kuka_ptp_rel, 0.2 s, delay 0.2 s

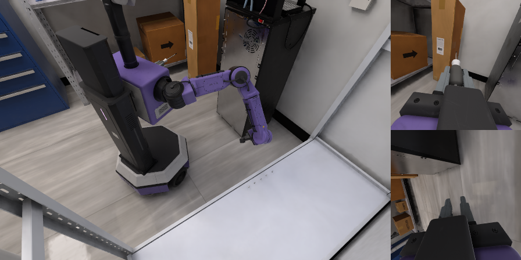R joints 107 35 -40 89 -117 82 64, 374 -539 390, 48 42 -77, -28 -76 -59, 23. L joints 24 83 110 132 -75 72 -82, 488 300 559, 100 0 0, 0 -100 -5, 29. Torso joints 363. Base. Camera -403 -727 1312, 51 41 -76, 60 -80 -3

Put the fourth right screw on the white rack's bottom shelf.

R: PTP_REL {A1 3.45, A2 -0.72, A3 2.53, A4 1.67, A5 2.92, A6 1.36, A7 2.93}
L: PTP_REL {A1 -0.09, A2 -0.19, A3 -0.09, A4 -0.22, A5 -0.23, A6 0.05, A7 0.07}
L: GRIP(19.7)
SET_torso({t1 1.5})
